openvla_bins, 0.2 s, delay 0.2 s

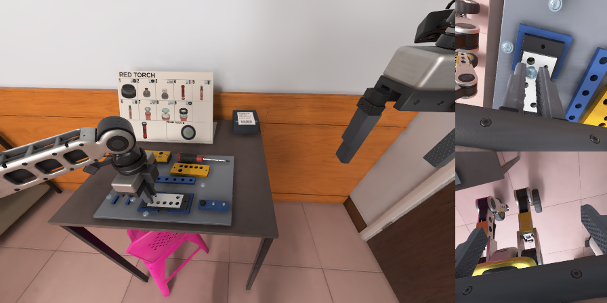R 221 4 219, 0 76 66, 100 4 -5, 110. L -221 125 461, 0 75 66, 6 -66 75, 13. Base. Camera 460, 0 -76 -66

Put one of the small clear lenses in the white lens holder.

128 128 128 128 128 128 255 128 129 129 128 128 128 19 128 128 128
